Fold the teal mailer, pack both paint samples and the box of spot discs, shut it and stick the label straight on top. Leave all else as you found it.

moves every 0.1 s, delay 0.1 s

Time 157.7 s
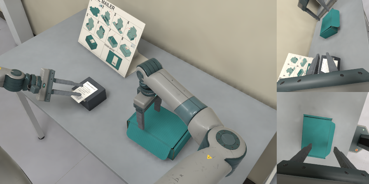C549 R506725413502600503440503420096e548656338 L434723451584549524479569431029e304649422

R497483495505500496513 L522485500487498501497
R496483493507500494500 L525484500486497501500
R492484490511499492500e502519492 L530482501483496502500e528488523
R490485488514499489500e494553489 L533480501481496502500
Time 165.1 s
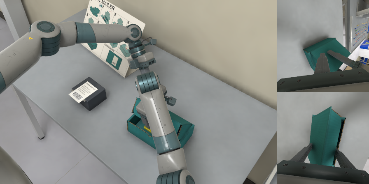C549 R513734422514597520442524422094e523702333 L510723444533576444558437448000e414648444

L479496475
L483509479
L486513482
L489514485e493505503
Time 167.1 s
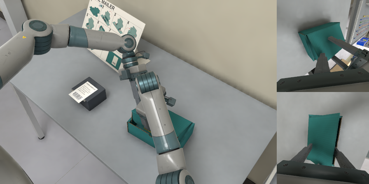C549 R512735421512598517441521422092e523703333 L498728429523573435565439455000e406650447

R498499496500500500500 L499507496
R498499495 L499508495
hold
R500498498
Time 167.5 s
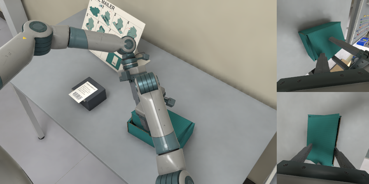C549 R511735420513598517442521422092e523703333 L497729428523572435565439455000e406651447

L500501498
hold
hold
R497501492497498502500
R493505486494495505493e506496499
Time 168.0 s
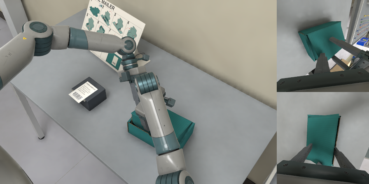C549 R511735420512598517442521422092e523703333 L497730428523572435565439455000e406651446

R491510482489494508500e510489502
R492514483486495510503e512484506 L499498499500499500500
R494515487488497509500e509485507 L498484503501494499500
R496516492492499506500e506490504 L493471508502488498500
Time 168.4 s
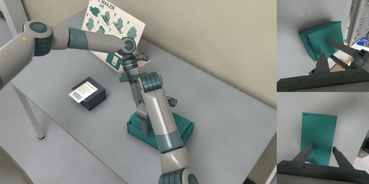C549 R509738415504600506445507417088e525701333 L497730428523572435566439455000e406651446

R498511495496500503500e504494502 L476475512505480497500
L457489513507475495510
L440504513508470493508
L431510514508468491500e390486501
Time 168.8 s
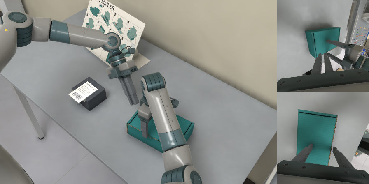C549 R508742414500600501445501416088e527698334 L489724432539575446572439467010e389644450

Re499499502 L426512514507466490500
L425512514506466489510
L438509510504471489500
L455506505503479491500
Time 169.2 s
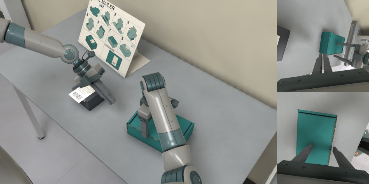C549 R508742414500600501445501416088e527698334 L465729437562573473574433489016e353638449

L471503503502486493500
L479503503501490496500
L481503503501491496500
L480503502501491496500
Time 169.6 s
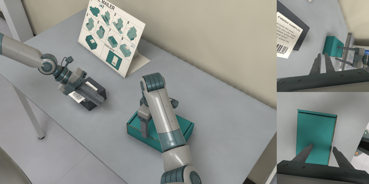C549 R508742414500600501445501416088e527698334 L454731439572568486569428500016e336637444

Re499499502 L480503500501491496500e481501492
Re499499502 L481502500501492496505e471516487
L483503500501492497500e466526483
L484502502501492497500
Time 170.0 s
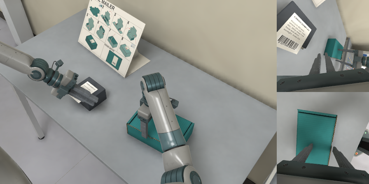C549 R508742414500600501445501416088e527698334 L448732440576565493565424506021e330637440

L485502502501493496500
L486502502501493496500
L486502502501494496500
L486502502501494497500
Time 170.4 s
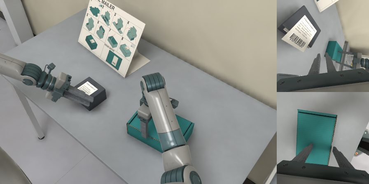C549 R508742414500600501445501416088e527698334 L443733441579562500561422510021e319645434

L486502502501494497500
L486502501501493496500
L485502502501493496500
L485502502501493496500
